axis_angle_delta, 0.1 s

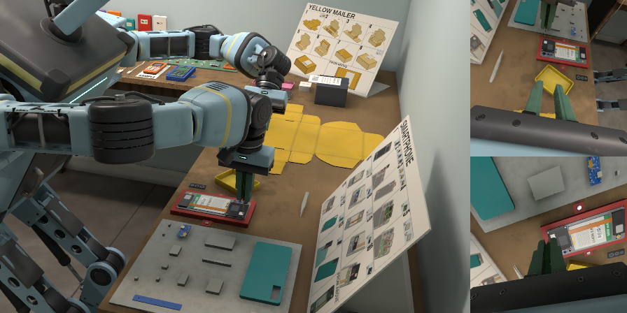R 550 -32 78, 0 0 -100, -99 10 0, 8. L 529 181 127, -4 -72 -70, -100 6 0, 20. Base. Camera 728 -940 676, -19 86 -48, 97 24 4

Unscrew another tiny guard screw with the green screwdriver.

right position: 0.1 0.0 0.0; rotation: 0.02 0.00 -1.00 29.6; gripper: 0.0
left position: 0.0 0.0 0.0
base: 0.0 0.0 0.0
